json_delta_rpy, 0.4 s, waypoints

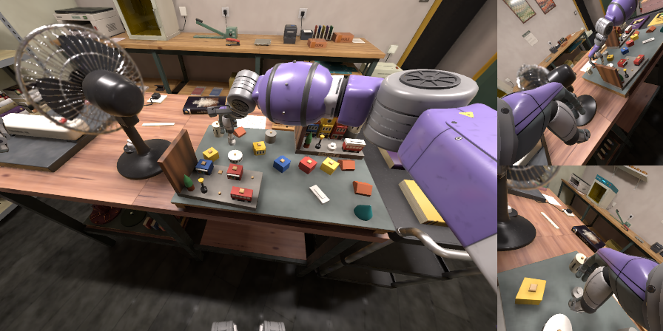R 605 73 101, 0 6 -100, 92 38 3, 42, tips 16 18 124, 24 75 125, 7 75 125, -10 40 66. L 331 431 283, 0 0 -100, -87 49 0, 29, tips 15 -24 124, 24 -68 125, 6 -70 125, -10 -40 66. Base. Head 0 49. Camera 141 0 465, 66 0 -75, 0 -100 0

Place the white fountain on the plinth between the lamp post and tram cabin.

{"right": {"position": {"x": 20.7, "y": -9.9, "z": -7.9}, "rotation": {"roll": -3.3, "pitch": -1.2, "yaw": 5.5}, "thumb": {"thumb_x": -0.1, "thumb_y": 0.2, "thumb_z": 0.0}, "index": {"index_x": 0.0, "index_y": -0.1, "index_z": 0.0}, "ring": {"ring_x": 0.0, "ring_y": 0.0, "ring_z": 0.1}}, "left": {"position": {"x": 0.1, "y": -0.1, "z": -0.5}, "thumb": {"thumb_x": -0.2, "thumb_y": 0.3, "thumb_z": 0.0}, "index": {"index_x": 0.5, "index_y": -0.2, "index_z": 0.0}, "middle": {"middle_x": 0.0, "middle_y": -0.8, "middle_z": 0.0}, "ring": {"ring_x": 0.0, "ring_y": 0.0, "ring_z": 0.1}}}
